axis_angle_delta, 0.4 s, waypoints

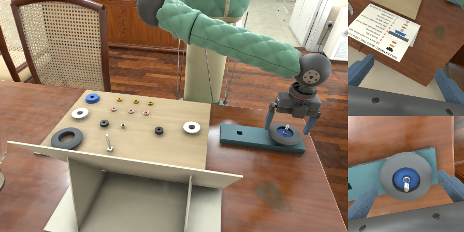R 832 204 70, 0 0 -100, 10 99 0, 110. L 935 77 512, 30 -33 -90, 5 94 -33, 110. Camera 1414 -125 578, -77 -5 -64, -7 100 1

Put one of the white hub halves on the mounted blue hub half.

right position: -0.7 -6.1 4.4; rotation: -0.45 0.15 0.88 0.5; gripper: 7.4
left position: 0.0 0.0 0.0; rotation: 0.97 -0.04 0.24 0.1
